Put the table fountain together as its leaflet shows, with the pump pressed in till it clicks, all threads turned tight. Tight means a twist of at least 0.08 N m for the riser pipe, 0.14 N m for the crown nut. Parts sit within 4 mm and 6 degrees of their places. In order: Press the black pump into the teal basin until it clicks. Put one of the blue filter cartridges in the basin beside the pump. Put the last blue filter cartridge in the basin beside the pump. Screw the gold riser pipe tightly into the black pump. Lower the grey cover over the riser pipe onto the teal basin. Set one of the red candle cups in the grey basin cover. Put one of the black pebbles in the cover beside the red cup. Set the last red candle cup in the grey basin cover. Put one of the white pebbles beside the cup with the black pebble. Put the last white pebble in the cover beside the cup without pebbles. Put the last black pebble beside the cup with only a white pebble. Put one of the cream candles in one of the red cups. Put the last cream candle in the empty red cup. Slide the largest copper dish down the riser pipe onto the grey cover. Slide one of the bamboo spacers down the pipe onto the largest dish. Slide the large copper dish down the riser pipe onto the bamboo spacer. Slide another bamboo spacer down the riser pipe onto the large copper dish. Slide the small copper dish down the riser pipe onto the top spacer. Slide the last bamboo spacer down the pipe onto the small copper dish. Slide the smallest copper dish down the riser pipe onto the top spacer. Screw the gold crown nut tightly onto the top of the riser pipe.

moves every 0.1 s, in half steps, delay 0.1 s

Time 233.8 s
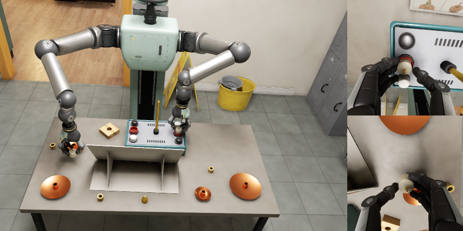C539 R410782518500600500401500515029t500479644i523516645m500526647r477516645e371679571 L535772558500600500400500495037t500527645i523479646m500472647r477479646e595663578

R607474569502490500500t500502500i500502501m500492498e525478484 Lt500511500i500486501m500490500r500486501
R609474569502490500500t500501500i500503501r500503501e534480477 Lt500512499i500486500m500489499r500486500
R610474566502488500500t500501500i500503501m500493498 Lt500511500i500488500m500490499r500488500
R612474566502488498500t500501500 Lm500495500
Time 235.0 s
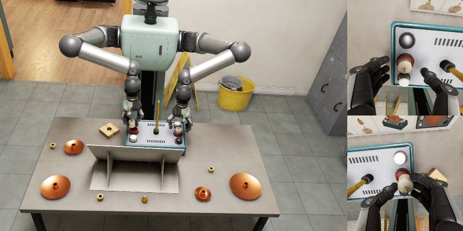C539 R475764556500600500400500495029t500477645i523517646m500525647r477518646e407664556 L535772558500600500400501495069t500544645i523457647m500457647r477457647e595663578

R498528500t500505499i500500501m500493498r500500501
Rt500503499i500502500
R498500502t500502499i500502500m500494498r500502500
Rt500501500i500502500r500502500
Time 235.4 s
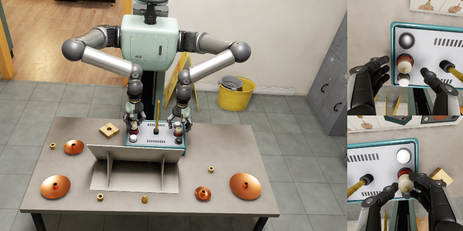C539 R475768556500600500400500495030t500477645i523517646m500525647r477518646e408667556 L535772558501600500400501495069t500544645i523457647m500457647r477457647e595663578

Lt500501500i500498500m500499500r500498500
Lt500507501i500490500m500494501r500490500
Lt500514503i500468498m500483502r500468498
Lt500523501i500457493m500475500r500457493
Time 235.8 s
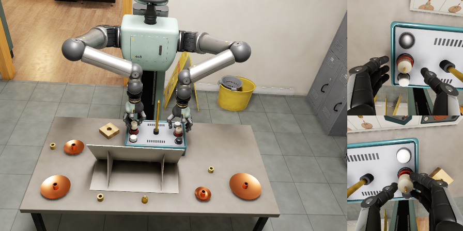C539 R475768556501600500400501495031t500476645i523519646m500524647r477519646e408667556 L535772558501600500400501495076t500547646i523451647m500454648r477451647e595663578

Lt500526498i500455484m500476498r500455484
Lt500518498i500474488r500474488
Li500486491r500486491
Lt500505499i500492494r500492494
